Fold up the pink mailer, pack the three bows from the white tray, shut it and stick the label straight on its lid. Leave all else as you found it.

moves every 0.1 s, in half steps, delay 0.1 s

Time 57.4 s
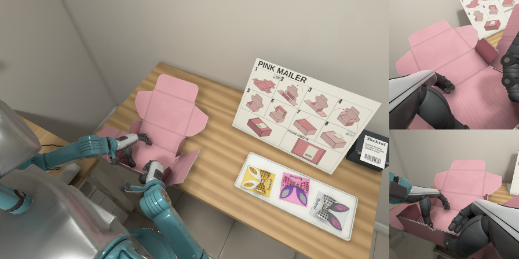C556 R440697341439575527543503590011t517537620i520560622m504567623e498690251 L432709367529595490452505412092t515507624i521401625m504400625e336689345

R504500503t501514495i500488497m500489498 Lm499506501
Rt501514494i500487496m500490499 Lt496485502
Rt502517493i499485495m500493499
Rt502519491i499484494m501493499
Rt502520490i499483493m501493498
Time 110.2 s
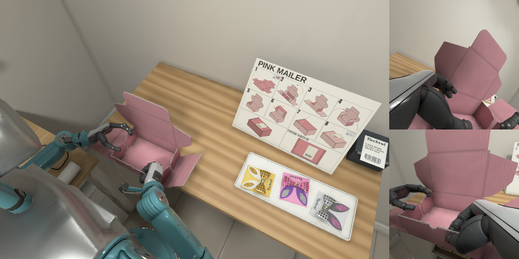C556 R440696341440574529547503588000t517540622i520552623m504554624e502688252 L418692373588520456453515413062t518491625i521415626m504414625e319688317

hold
Lt495502500
Rt503518492i500485493m500494497 Lt494502500
Rt501507498i500495498m500498499 Lt493502500
Rt500499500i500501500m500501500 Lt492502499
Rt500499500i500501500m500501500 Lt492502499
Rt500498500i500502500m500502500 Lt492502499
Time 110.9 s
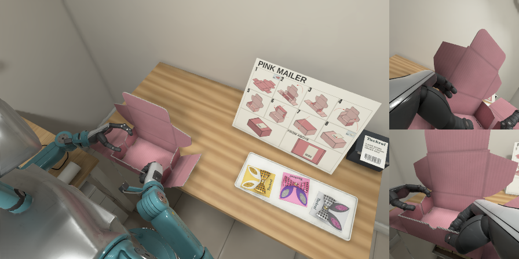C556 R440696340440574529547503588000t517539622i520553624m504554624e502688252 L418692373588521456453516413062t518491625i521415626m504414625e319688317

Rt500498500i500502500m500502500 Lt491503499
Rt500494500i500506500m500508500
Rt499487502i500515501m500514501 Lt490503499
Rt499482502i501519501m500516501
Rt499484501i501516501m500514501 L500506500500500500500t490504499
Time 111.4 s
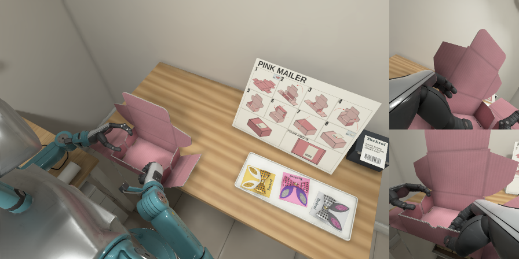C556 R440697340440574529547504588013t517533623i520560624m504562624e502688252 L418691373588521456453516413061t517490624i521415626m504415625e319688317

Rt499490501
Lt490505499
Rm500502500
hold
Ri500501500
hold
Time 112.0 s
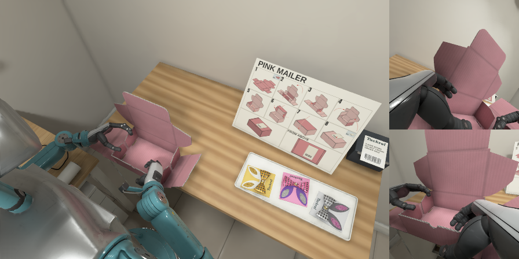C556 R440697340440574529547504588045t515517625i521576625m504577625e502688252 L418691373588521456453515413062t516491625i521415626m504415625e319688317

Lt490505498m500501499
R500496500499498504500
R502490500499494508500t500497499i500503500m500502500
R504484501500488514500m500504500
R506478501499482518500t500497500i500503500m500503500 Lt490506499
R506472499500478522500 Lm499500501
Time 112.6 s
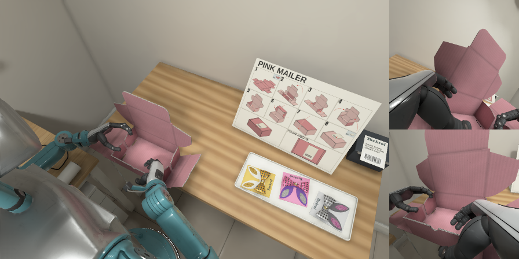C556 R440694340433570525541507591050t515515624i521579625m504579625e505686252 L418691373588520456453515413061t515491624i521415626m505415624e319688318

R507470497500476526500
R508474489502476525500 Lm499500501
R507478479504480523500t500497500i500502500m500502500
R507486467509484520500t500492500i500508500m500508500
R507494455512486514500t500487500i500513500m500513500
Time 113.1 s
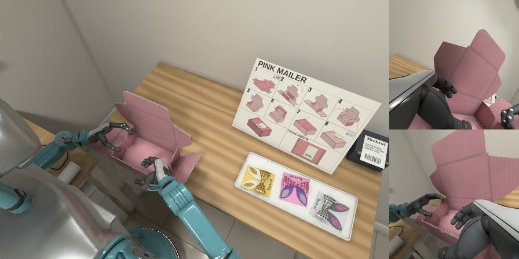C556 R441686335415552510518510598056t515511625i521582625m504582625e519673247 L418691373588520456453515413063t515492624i521415626m504414625e319688318

R507500444515490510500t500485500i500515500m500515500
R508504438516492511500 Lt491504499
R508508437517492509500
R512512439517494509500i500502500m500502500 Lm499501500
R517518446515500507500t500494499i500506500m500507500
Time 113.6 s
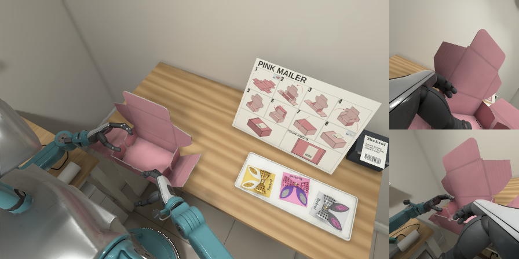C556 R443687321411544510510498599086t515496625i521597625m504597625e524661234 L418691373588521456453515413063t515492625i521415626m504414626e319688318

R525524456513504504500t500492498i500506500m500509500
R533532459514508502500i500506499e524440500
R547542461516512501500i500503499
R545544461516514501500
R546542469514514498500
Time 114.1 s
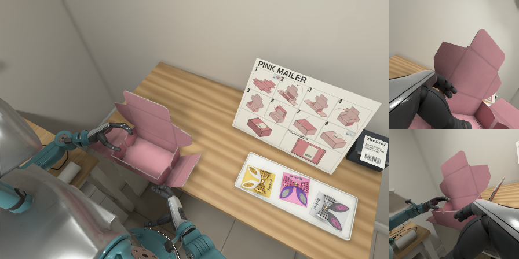C556 R453696309411539525519483597096t515489623i521603625m504606625e530644229 L418691373588521456453515413063t515492625i521415626m504414626e319688318

R543536485512514498500
R540530500511514496500
R536522518509516495500 Lm499501499
R531514533509516493500
R527510543507514493500
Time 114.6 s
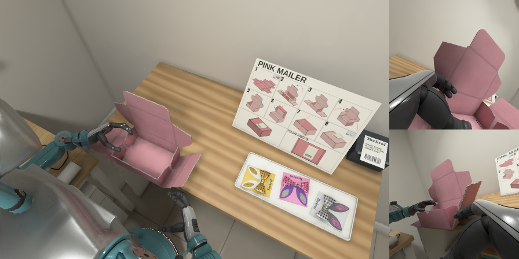C556 R464703310417539540531472591096t515488623i521603625m504606625e529646228 L418691373588521456453516413062t515492625i521415626m504415625e319688318

R529508547507514493500
R521506534505512495500
Lt492504498
R502500502 Lm499501501
hold
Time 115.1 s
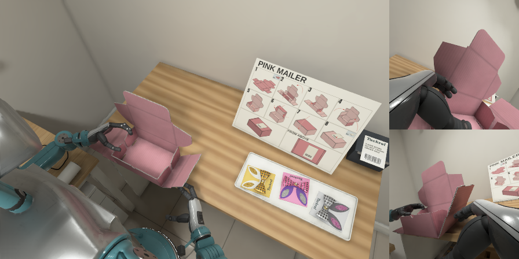C556 R468704317422541548537468587096t515488623i521603625m504606625e529650229 L418691373588521456453516413061t515491624i521415626m504414625e319688318

hold
hold
Lt491506499m500501500
R496502497
hold
R498500500 Lt491506499
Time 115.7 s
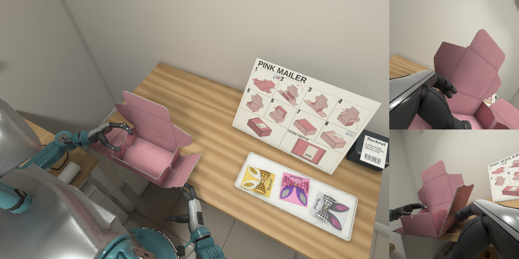C556 R468705317422541548537468587096t515488623i521603625m504606625e529650229 L418691373588521456453516413062t515491624i521415626m504414626e319688318

hold
hold
hold
Lt492505499
hold
hold
hold
Lt492504499
hold
hold
Lm499501499
hold
hold
Lm499500500
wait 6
Lm499500501
hold
hold
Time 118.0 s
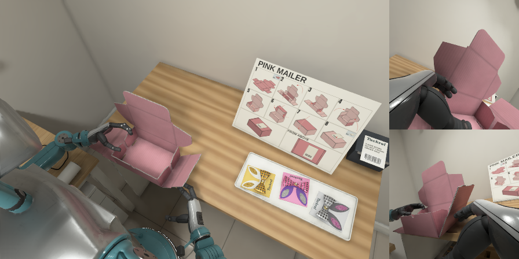C556 R468704317422541548537468587096t515488623i521604625m504606625e529650229 L418691373588521456453516413063t515492624i521415626m504414625e319688318

Lm500501500
hold
hold
Lm500502500
hold
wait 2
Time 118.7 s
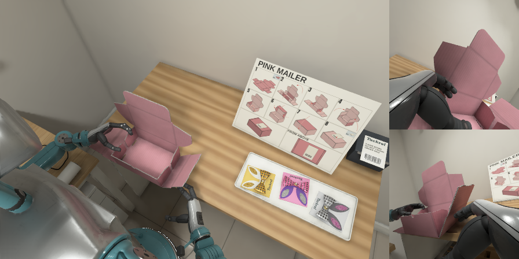C556 R468704317422541548537468587096t515488623i521604625m504606625e529650229 L418691373588521456453515413062t515492624i521415626m505415626e319688318

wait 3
R507482505508494487500 Lm499501500
R513466510516488474500
R514464514519484471500 Lm499501499
R513470518517482470500 Lm499501499
R513474522515480472500
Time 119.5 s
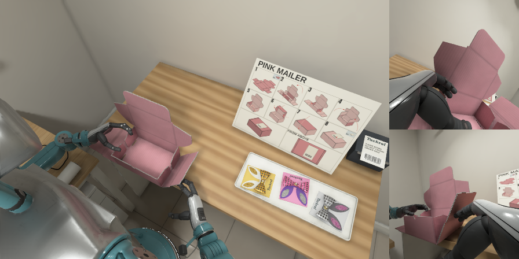C556 R471699319426549546522453586096t515488623i521604625m504606625e531645229 L418691373588521456453516413062t515492624i521415626m504415625e319688318

R512476524515480472500
R510476526517480472500
R510476526517478472500
R508478528516476474500
R507480530516476474500
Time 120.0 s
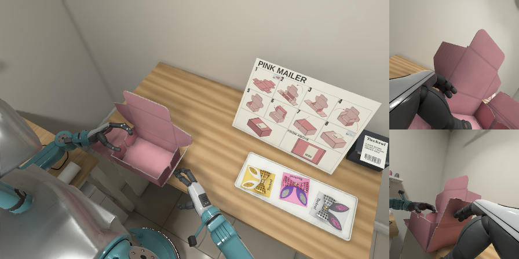C556 R473693325431560541495440580096t515488623i521604625m504606625e532642232 L418691373588521456453516413062t515492624i521415626m504415625e319688318

R505480533518478475500i500503499 Lm499500501
R505480533518478475500
R501482533518476477500
R501484533518476477500 Lt492505498
R499486532518476477500 Lm499501500
